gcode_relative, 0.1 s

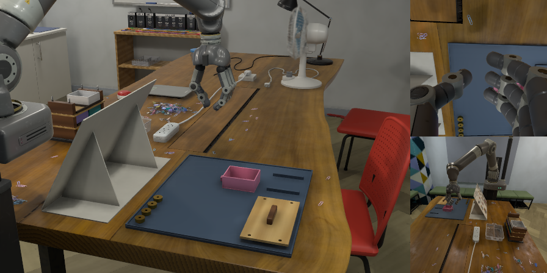R 563 -371 204, 0 -5 -100, 0 -100 5, 18, tips 0 -22 176, 30 19 178, 0 20 178, -30 20 178. Base. Camera -765 -787 609, 89 30 -35, 32 -95 0

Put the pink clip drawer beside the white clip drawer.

G91 G1 X-12.3 Y-17.2 Z-8.6 A0.0 B0.0 C0.0 S18.0
